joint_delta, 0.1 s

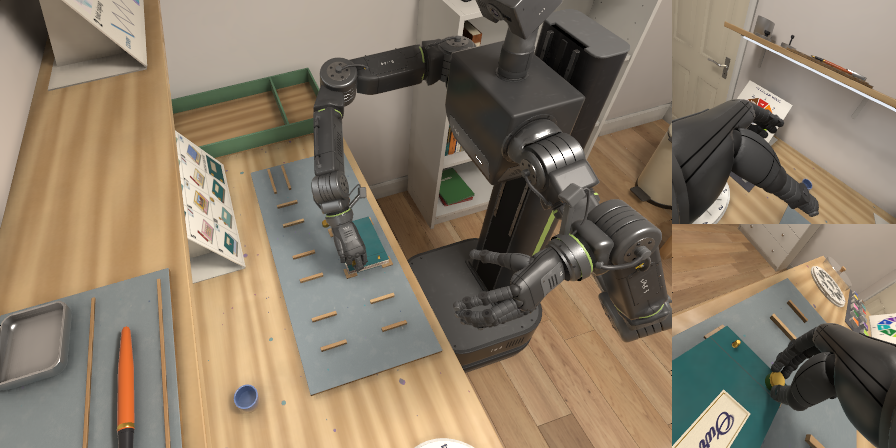R joints 92 9 -109 83 116 -39 -37, 464 121 45, 1 0 -100, -12 99 0, 11, tips 8 27 104, 20 50 105, 6 52 106, -9 36 47, -18 35 43. L joints -10 65 69 123 78 -79 81, 397 455 410, 72 -56 -41, -64 -76 -8, 81, tips 13 10 103, 18 -89 104, 3 -90 105, -11 -90 102, -24 -88 86. Torso joints 635. Base. Camera 637 735 946, -14 -63 -76, -95 30 -7

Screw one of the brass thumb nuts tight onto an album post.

R500499500499500499501489t512520493i498490496m499489494r500500499l500500500 Lt500500500r500500500 B500500500
